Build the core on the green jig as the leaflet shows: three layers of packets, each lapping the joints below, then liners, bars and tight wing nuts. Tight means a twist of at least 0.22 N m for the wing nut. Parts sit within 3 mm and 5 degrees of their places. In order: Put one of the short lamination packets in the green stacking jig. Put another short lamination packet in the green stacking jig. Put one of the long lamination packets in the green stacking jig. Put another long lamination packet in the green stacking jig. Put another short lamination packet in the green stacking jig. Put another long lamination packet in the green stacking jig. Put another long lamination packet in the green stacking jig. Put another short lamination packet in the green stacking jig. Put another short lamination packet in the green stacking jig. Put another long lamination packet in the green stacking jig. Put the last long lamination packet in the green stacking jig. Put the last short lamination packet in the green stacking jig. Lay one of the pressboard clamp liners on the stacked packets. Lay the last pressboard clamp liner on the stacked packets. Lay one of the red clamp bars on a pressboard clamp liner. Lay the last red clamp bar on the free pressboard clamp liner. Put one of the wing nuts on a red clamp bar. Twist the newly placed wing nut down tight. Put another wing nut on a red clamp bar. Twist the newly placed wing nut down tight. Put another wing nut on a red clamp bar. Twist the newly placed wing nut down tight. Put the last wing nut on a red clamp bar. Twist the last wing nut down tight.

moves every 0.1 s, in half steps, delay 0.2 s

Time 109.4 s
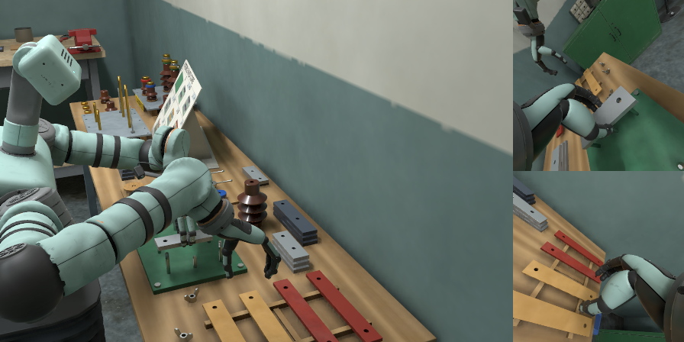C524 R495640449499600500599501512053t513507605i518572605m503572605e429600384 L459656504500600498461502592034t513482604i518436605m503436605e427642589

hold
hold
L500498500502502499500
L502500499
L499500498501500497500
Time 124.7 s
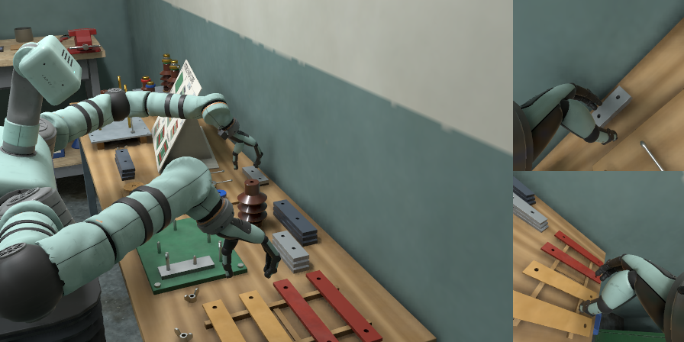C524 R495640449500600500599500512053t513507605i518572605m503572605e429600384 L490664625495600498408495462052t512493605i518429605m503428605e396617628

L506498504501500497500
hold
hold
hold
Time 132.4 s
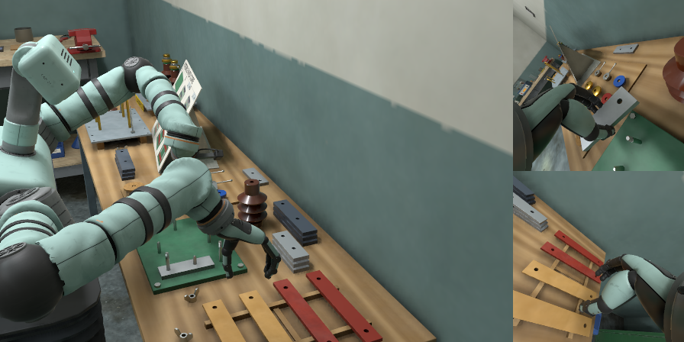C524 R495640449499600500599501512053t513507605i518572605m503572605e429600384 L457652559501600504517503401034t513485605i518439605m503439605e422587592

L481520473498482501500e515520482
L491520490498492501500e510518492
L496512499e505510496
hold
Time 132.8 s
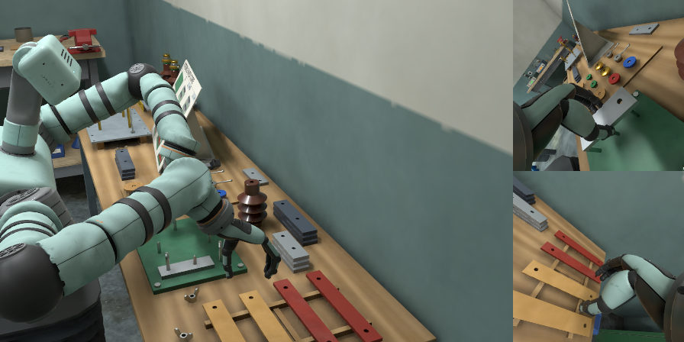C524 R495640449499600500599501512053t513507605i518572605m503572605e429600384 L452656549500600504536503407034t513485605i518439605m503439605e427591585

hold
hold
hold
hold
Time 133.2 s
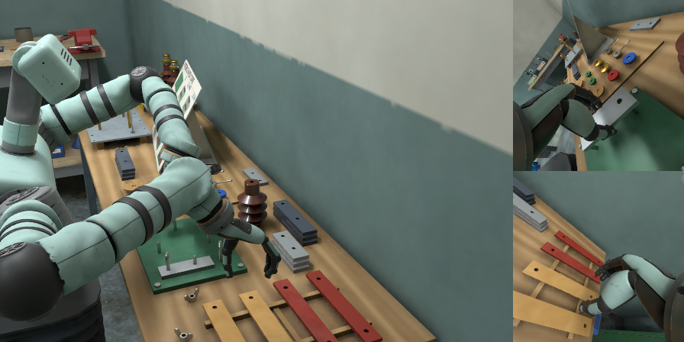C524 R495640449500600500599501512053t513507605i518572605m503572605e429599384 L452658549499600503537503407034t513485605i518439605m503439605e428592585

hold
L499496503
hold
hold
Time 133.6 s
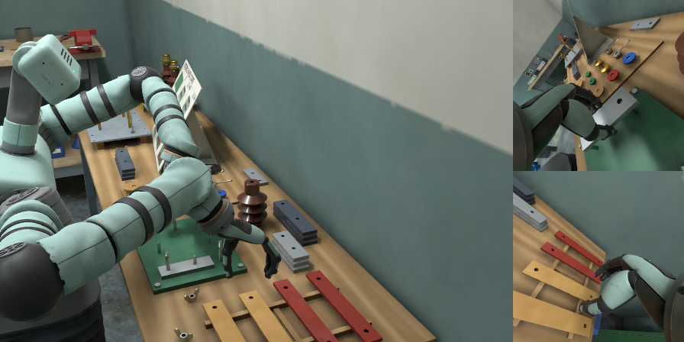C524 R495640449499600500599501512053t513507605i518572605m503572605e429599384 L452658549499600503537503407034t513485605i518439605m503439605e428592585

hold
L495496504499498498500
L493496504497498499500
L495498504
L496500501
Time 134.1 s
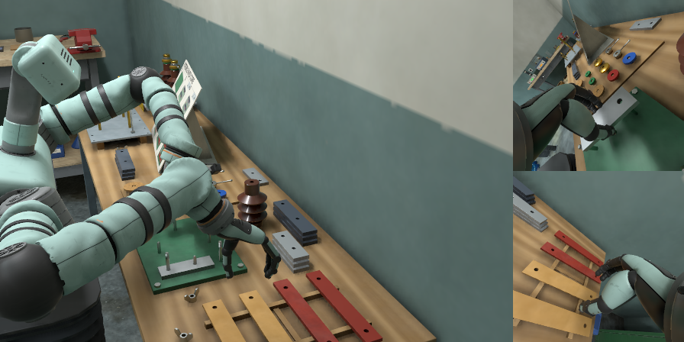C524 R495640449499600500599501512053t513507605i518572605m503572605e429599384 L452658549500600503538503407034t513485605i518439605m503439605e427592586

L496502501
L498504501
L498508501
L496510501
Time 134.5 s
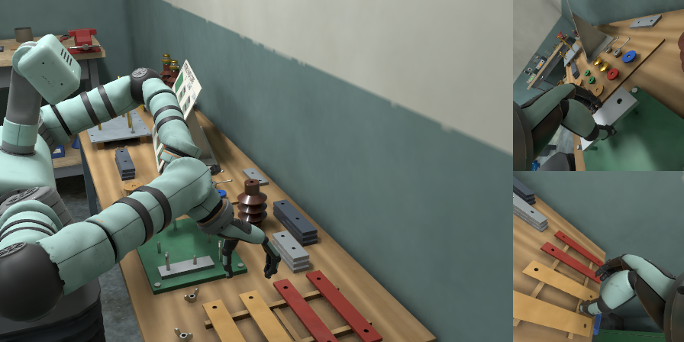C524 R495640449499600500599501512053t513507605i518572605m503572605e429599384 L452659549500600502538502407034t513485605i518439605m503439605e427593586

L496510501
L496506501
L498504501
L498504501
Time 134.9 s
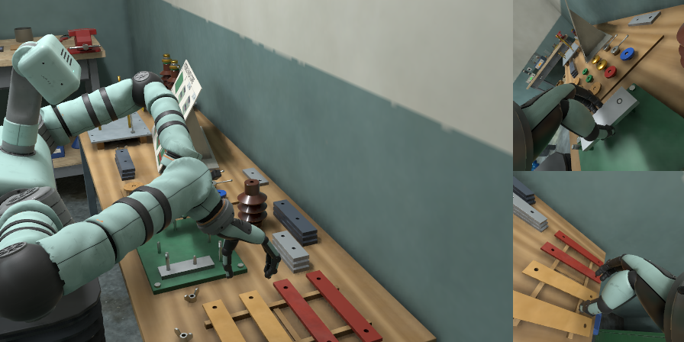C524 R495640449499600500599501512053t513507605i518572605m503572605e429599384 L452662549500600502538502407034t513485605i518439605m503439605e428595587

hold
hold
hold
hold
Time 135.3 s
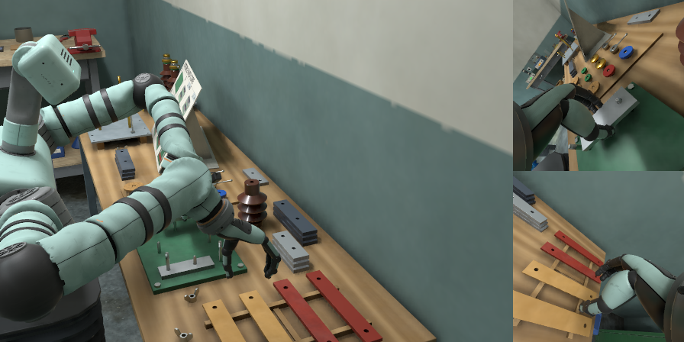C524 R495640449499600500599501512053t513507605i518572605m503572605e429599384 L452664549499600502538502407034t513485605i518439605m503439605e429597586

hold
L496494499
hold
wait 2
L496506501
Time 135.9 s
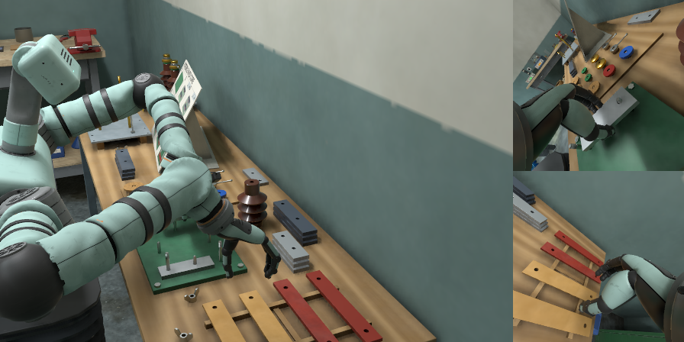C524 R495640449499600500599501512053t513507605i518572605m503572605e429599384 L451663549500600502538502407034t513485605i518439605m503439605e429596586

L496518501501498502500
L499522503
L499520503
L496516501
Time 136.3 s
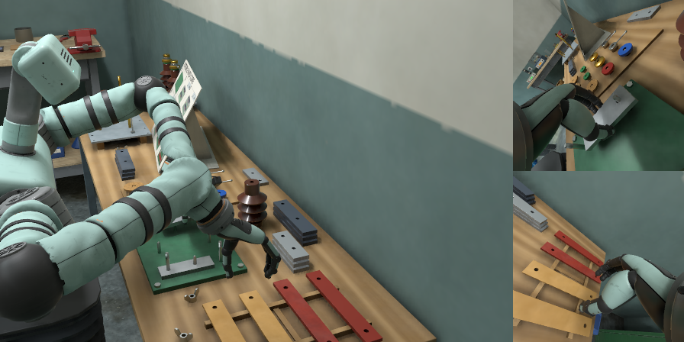C524 R495640449499600500599501512053t513507605i518572605m503572605e429599384 L451667549499600502538503408034t513485605i519439605m503439605e429598586

L496510501
L496506501
L498504501
L498502501
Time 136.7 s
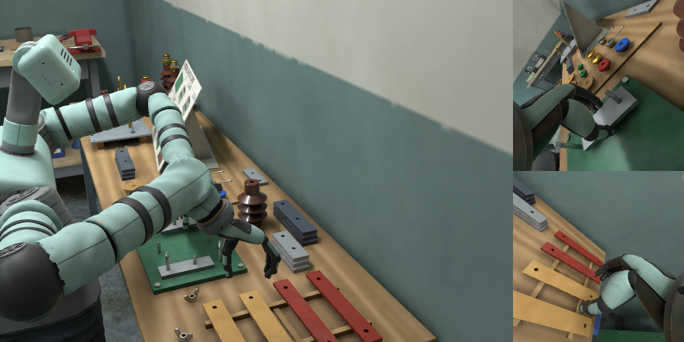C524 R495640449499600500599501512053t513507605i518572605m503572605e429599384 L452671549499600502538503408034t513485605i519439605m503439605e430601586

hold
L496496501
hold
Lt502473492i498517495m502510497
hold
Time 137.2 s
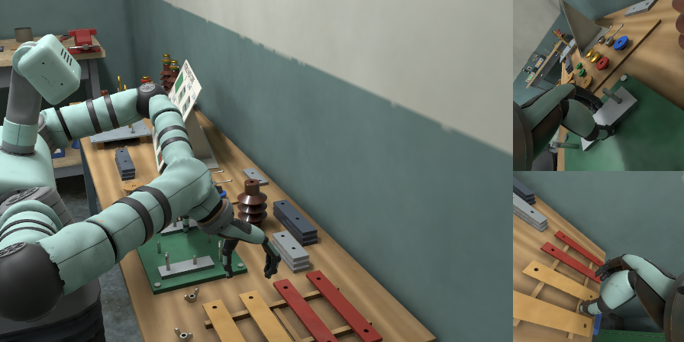C524 R495640449499600500599501512053t513507605i518572605m503572605e429599384 L452672549499600502538503408034t513485605i519439605m503439605e430603586

L498498501t501479495i498513497m501507498
Lt500493499i500504499m499502499
Lt500501500i501500500m499500500
Lt500502500i501499500m499499500
Lt500502500i501498500m499498500
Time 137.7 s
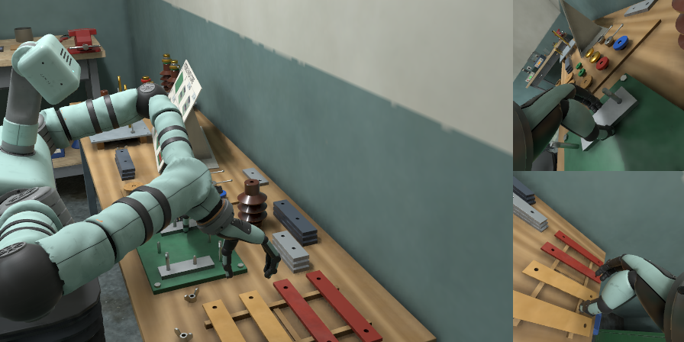C524 R495640449500600500599500512053t513507605i518572605m503572605e429599384 L452672549499600502538502408035t513486605i517438605m504438605e430603586

Lt500502500i501498500m499498500
Lt500506500i500494500m500495500
hold
Li499496500
Lt500502500
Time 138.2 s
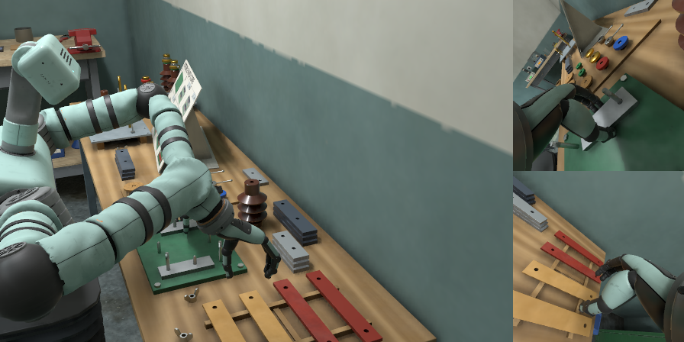C524 R495640449499600500599501512053t513507605i518572605m503572605e429599384 L452672549499600502538503408043t513490605i519434605m503434605e430603586

L496494501t500503500i500497500m500497500
L496474501500506500500t500504500i500496500m500496500
L498452501500512500500t500502500
L503434501499522503500t500500499
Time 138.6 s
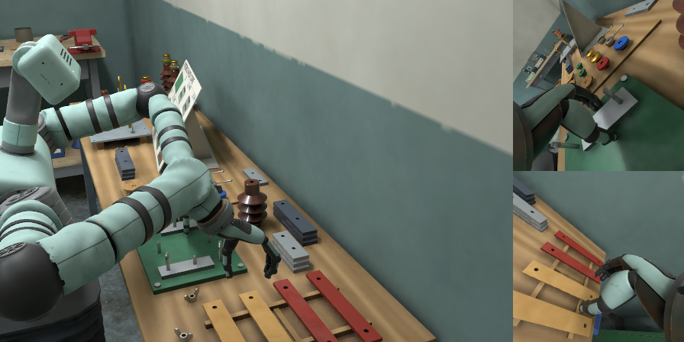C524 R495640449499600500599501512053t513507605i518572605m503572605e429599384 L451671549499600502538503407051t513493605i518430605m503431605e430602586

L507420502499532504500t500499500e480436496
L516416503499536504500
L527420504499536504500
L537426505499536503500
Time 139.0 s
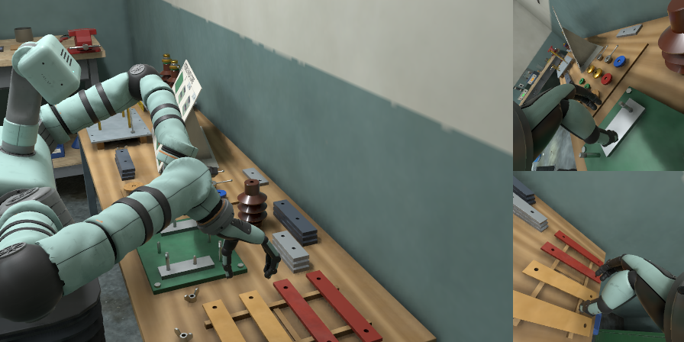C524 R495640449499600500599501512053t513507605i518572605m503572605e429600384 L453656549497600502519503402054t513494604i518428605m503428605e427590586

L548432505499536503500
L559442506501536504500
L566454508501536504500
L572466508501536502500
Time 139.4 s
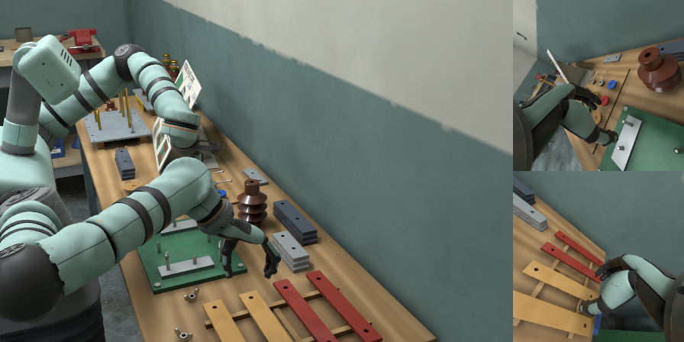C524 R495640449500600500599500512053t513507605i518572605m503572605e429600384 L463641550494600502491502400054t513494605i518428605m503428605e421577583

L578476508501536502500
L581486509501538502500
L581494509500538500500e524532490
L580500507500536500500e525540492
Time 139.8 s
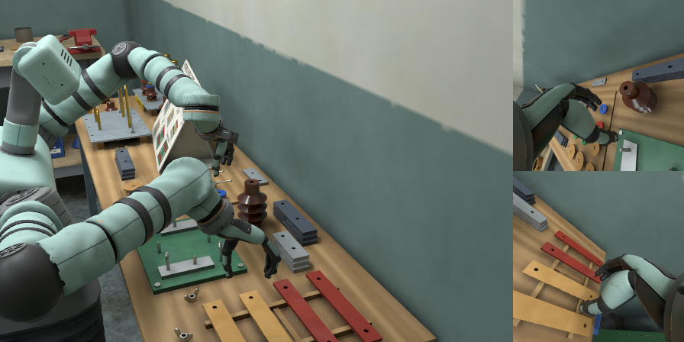C524 R495640449500600500599501512053t513507605i518572605m503572605e429600384 L480634552491600505464502407054t513494605i518428605m503428605e421575579

L580506507501536502500
L580512507503538501500
L578518508502538499500
L574530507502536499500
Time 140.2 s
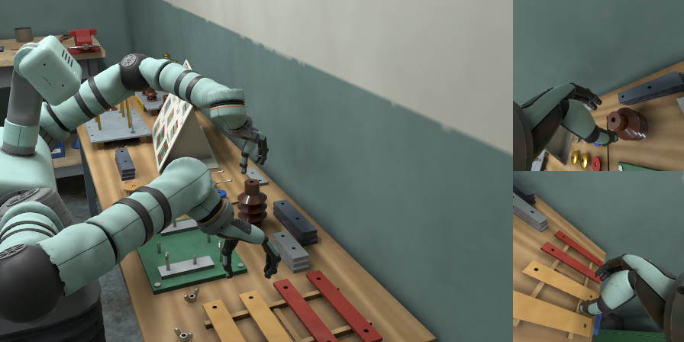C524 R495640449500600500599500512053t513507605i518572605m503572605e429600384 L498635554490599508439500421054t513494605i518428605m503428605e426582576

L568540507502536499500
L557554507502538499500
L546566504503536501500
L528566503502532499500
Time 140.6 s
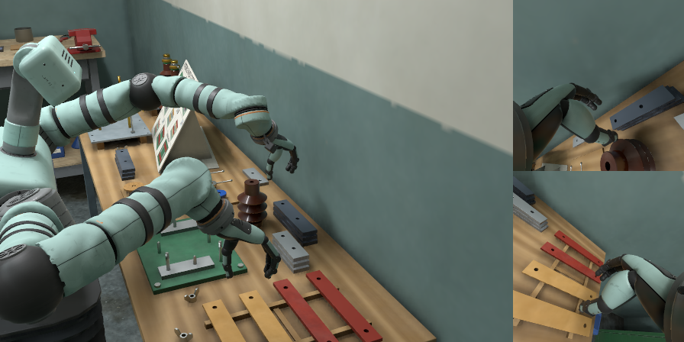C524 R495640449500600500599500512053t513507605i518572605m503572605e429600384 L515642556491599513420500441054t513494605i518428605m503428605e431592571

L513560500500528500500
L503546501500518500500
L498532501499508498500
L496516499
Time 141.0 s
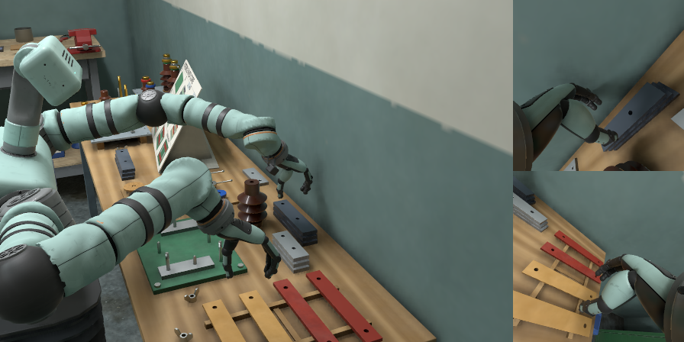C524 R495640449500600500599501512053t513507605i518572605m503572605e429600384 L521655556493598516408500460054t513494605i518428605m503428605e434603572

hold
hold
hold
L499522503501500497500
L501544504501502496500
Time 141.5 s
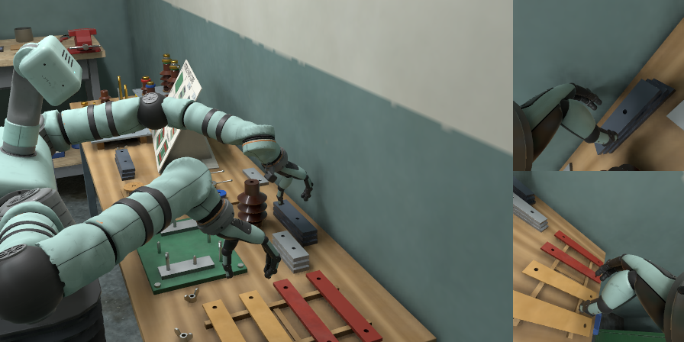C524 R495640449500600500599500512053t513507605i518572605m503572605e429600384 L521659556494599516407500462054t513494605i518428605m503428605e434605573

L501546504501502497500
L497534503t500498500i500503500m500503500
L496520501t500497500m500501500
L496510501t501488500i500508500m500504500
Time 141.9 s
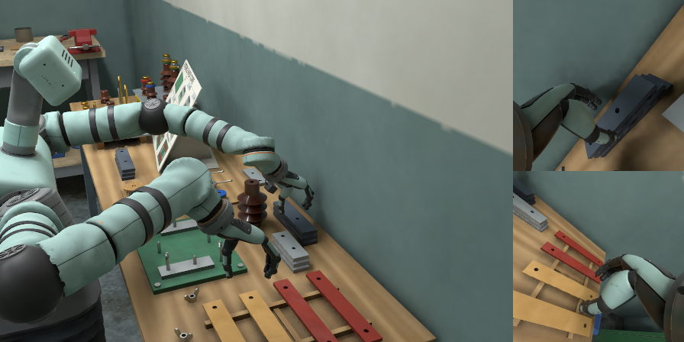C524 R495640449499600500599501512053t513507605i518572605m503572605e429600384 L522666556495598517407502463054t513494605i518428605m503428605e435610573

Lt500499500i500501500m500501500
Lt500489499i500507500m500505500
Lt499499500i500502500m500502500
Lt500496500i500505500m500505500
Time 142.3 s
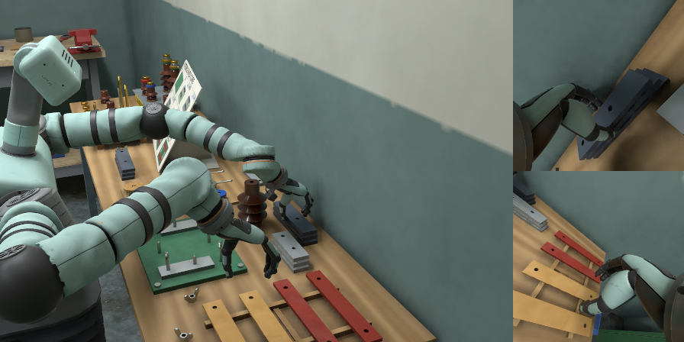C524 R495640449500600500599500512053t513507605i518572605m503572605e429600384 L522670556496598517407502463043t513487605i518433605m503431605e435612573

Lt500502500i500505500m500505500
Lm500505500
Li500499500m500505500
Lt500494499i500503499m500501499
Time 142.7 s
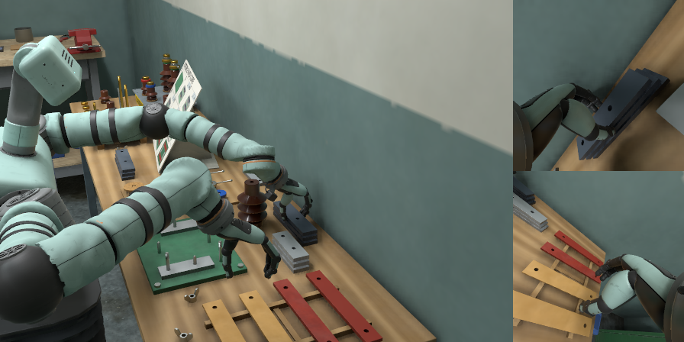C524 R495640449500600500599501512053t513507605i518572605m503572605e429600384 L522670556496598517407502463038t513486605i518436605m503435605e435612573

Lt501483497i499510498m500504499
Lt502474494i499517496m500507498
Lt502473492i499518495m500509497
Lt502473492i500519495m501510497
Lm501510497
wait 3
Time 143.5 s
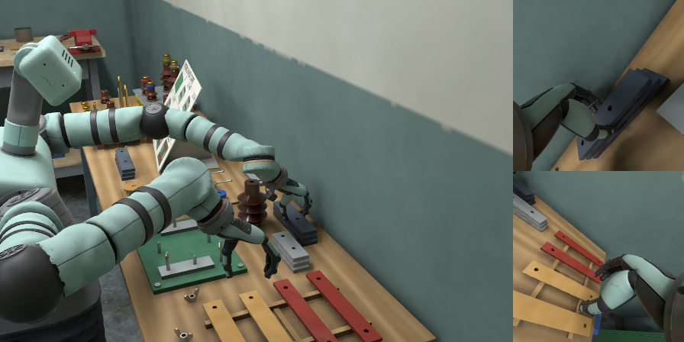C524 R495640449500600500599500512053t513507605i518572605m503572605e429600384 L522670556496598517407502463034t513484604i519438605m504438605e435612573

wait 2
L496472499
L494444500
L485416499
L472396492e486448515
L458396486e483442518
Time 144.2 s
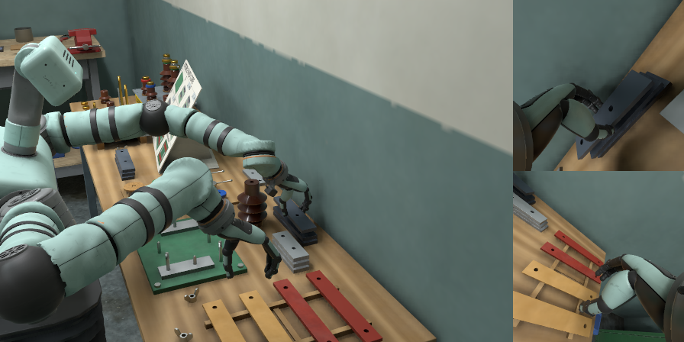C524 R496640449499600500599501512053t513507605i518572605m503572605e429600384 L522665556496598517407502463034t513484604i519439605m504438605e435608573

L443408481
L429424475
L417438472
L408452469
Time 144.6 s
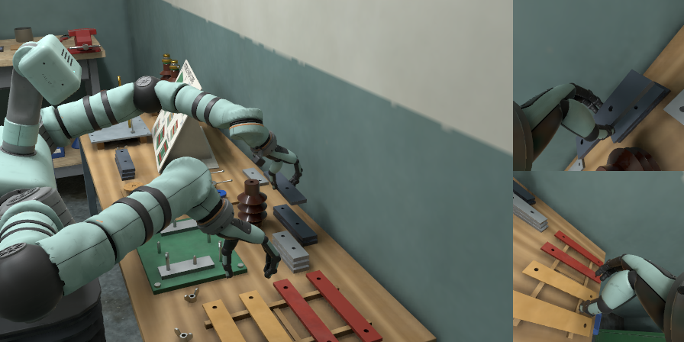C524 R495640449499600500599501512053t513507605i518572605m503572605e429600384 L513645553496598517407503463034t513484604i519439605m504438605e430594579

L403464467
L400476465
L400484465
L400490463
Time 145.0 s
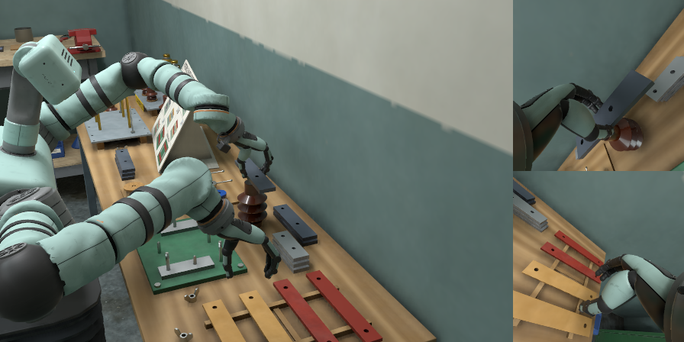C524 R495640449499600500599501512053t513507605i518572605m503572605e429600384 L494636546497598517407503464034t513485604i519439605m504438605e423581585

L400496463t503473492i498518495
L400500465e491486497
L400506465
L402516465
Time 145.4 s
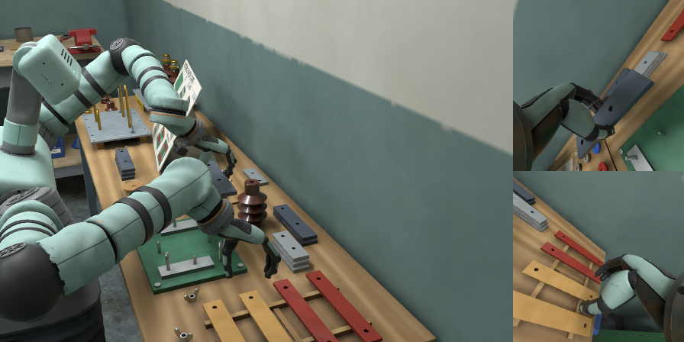C524 R495640449499600500599501512053t513507605i518572605m503572605e429600384 L473635538497598517407503464034t513485604i519439605m504438605e417574586

L404526464
L412540468
L424554472
L446562482499498503500
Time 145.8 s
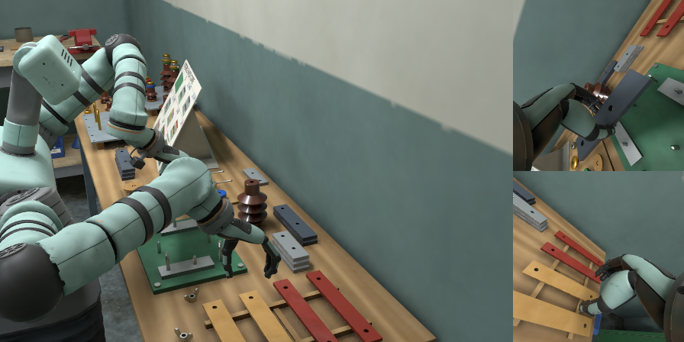C524 R495640449499600500599501512053t513507605i518572605m503572605e429600384 L452639530497598517407503463034t514485604i518439605m504438605e417571583

L469560489
L484546495
L491530499500500500500
L496512499
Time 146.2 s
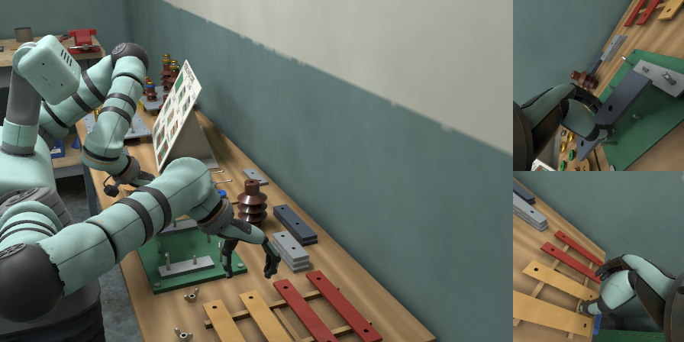C524 R495640449499600500599501512053t513507605i518572605m503572605e429600384 L440653526496598517407503463034t514485604i518439605m504438605e423576576

hold
hold
hold
L499496503496502501500
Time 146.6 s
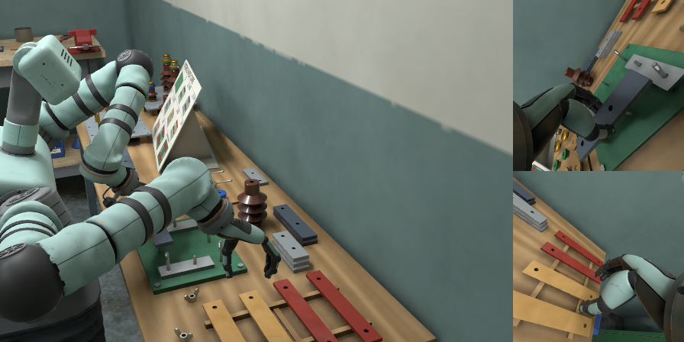C524 R495640449500600500599500512053t513507605i518572605m503572605e429600384 L440658525496598517407503463034t514485604i518439605m504438605e425579574

L501496502494502500500
L500496500
L498498501
L498500501
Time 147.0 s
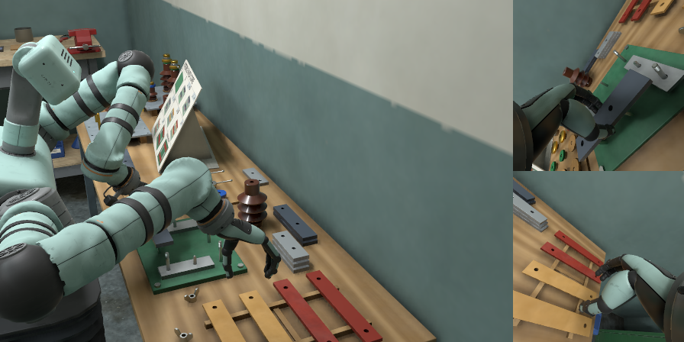C524 R495640449499600500599501512053t513507605i518572605m503572605e429600384 L440658525496599514407501463034t514485604i518439605m504438605e425580576

L497504499
L496508499e509518503
L496510501t501473492m500509498e510520505
L499508503e506510504
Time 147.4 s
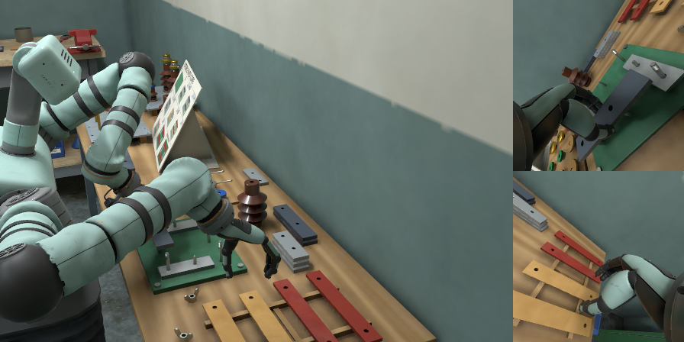C524 R495640449499600500599501512053t513507605i518572605m503572605e429600384 L440660525496599514407501463034t514485604i518439605m504438605e425581575

L498504501e504508499
L496504499e504508501
L496502499e503504501
L498498501498500501500e499500503
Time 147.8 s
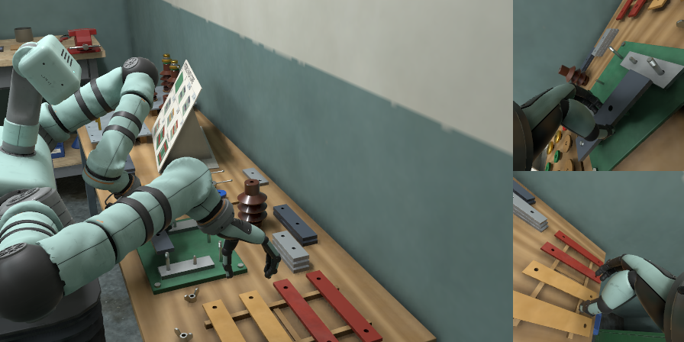C524 R495640449499600500599501512053t513507605i518572605m503572605e429600384 L440663525496599515407501463034t513485604i518439605m504438605e427584575

L498496501e500502506
Le501504502
hold
L496496501
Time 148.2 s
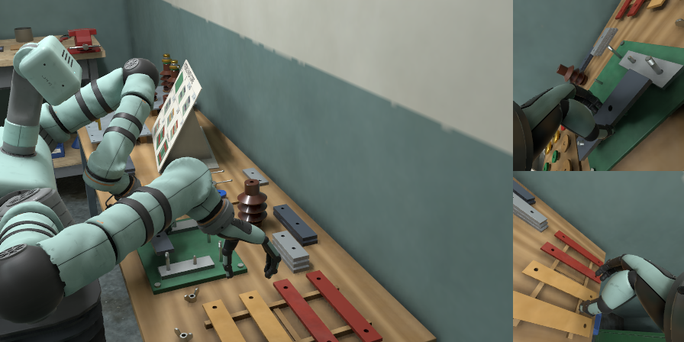C524 R495640449499600500599501512053t513507605i518572605m503572605e429600384 L440664525495599514407501463034t513485604i518439605m504438606e427584575

L498506501502502499500
L498514501504502501500
L496518499
L496518501502500499500
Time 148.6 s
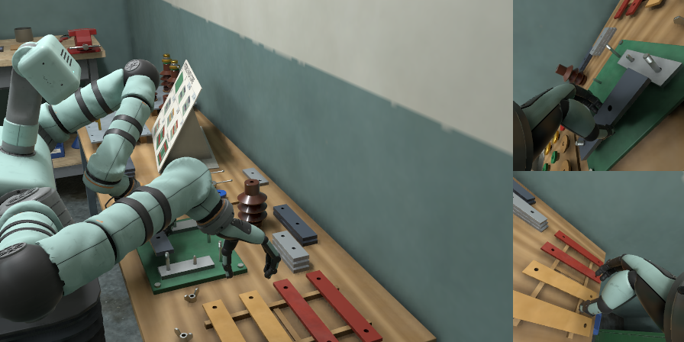C524 R495640449499600500599501512053t513507605i518572605m503572605e429600384 L440665525495599515407501464034t513485604i518439605m504438606e428585575

L496516501t500473492
L496512501
L496506501
L496502501
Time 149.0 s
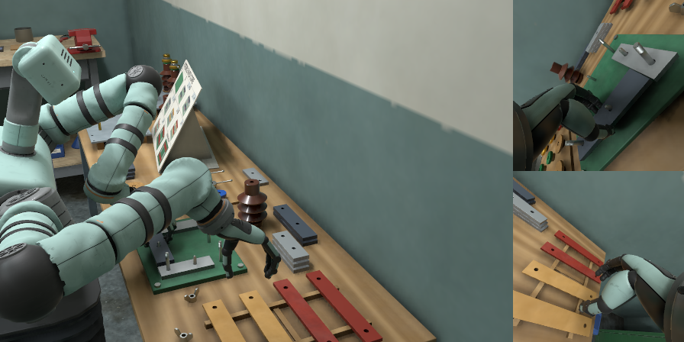C524 R495640449499600500599501512053t513507605i518572605m503572605e429600384 L440670525495599516407502464034t513485604i518439605m504438606e429588572

L498500501
L498498501
L496496501
hold
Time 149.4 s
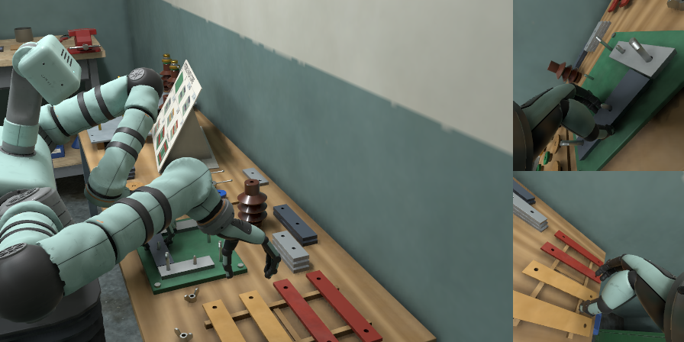C524 R495640449499600500599501512053t513507605i518572605m503572605e429600384 L440672525495599516407502464034t513485604i518439605m504438606e430589571

hold
L497498503t500486497i500509498m500505498
Lt500499500i500500501m500501500
Lt500501500i500499500m500499500
Lt500501500i500498500m500498500
Lt500502500i500498500m500498500
Lt500502500i500497500m500497500
Lt500506500i500493500m500495500
